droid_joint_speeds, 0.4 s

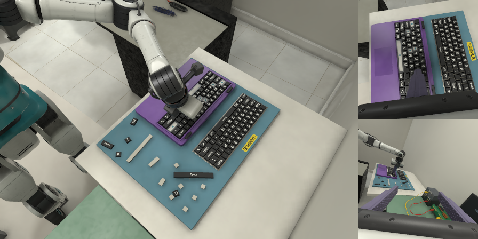R joints 6 29 28 129 -85 80 -49, 431 -206 1117, 54 82 -19, 83 -48 29, 128. L joints 65 51 -64 87 -124 105 118, 508 415 899, 1 34 -94, 100 -2 0, 0. Torso joints 380. Base. Camera 747 79 1559, -33 39 -86, 79 62 -2

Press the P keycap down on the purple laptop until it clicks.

[-0.01, 0.00, 0.01, 0.00, 0.01, 0.00, -0.01, 0.00, 0.16, -0.04, 0.00, 0.08, 0.02, 0.08, -0.28, 0.79, 0.000, 0.000, 0.000, 0.000]
